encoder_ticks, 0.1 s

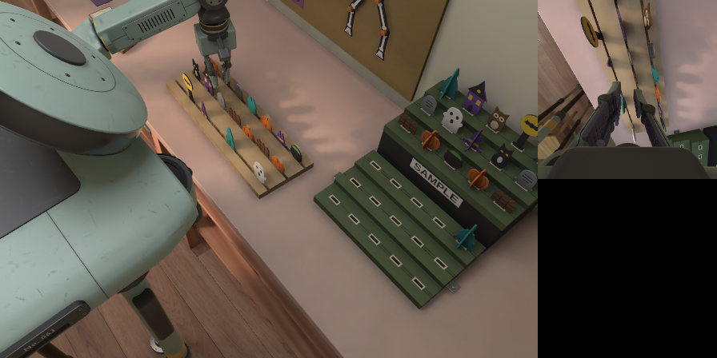R joints -97 107 69 110 66 103 92, 557 259 975, 0 0 -100, 93 -37 0, 20. Torso joints 589. Base. Camera 73 -475 1800, 37 42 -83, 75 -66 1
947,3261,2828,3297,2801,3224,3100,20,589,0,0,2048

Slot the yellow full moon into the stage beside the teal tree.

910,3250,2844,3246,2836,3236,3133,20,589,0,0,2048
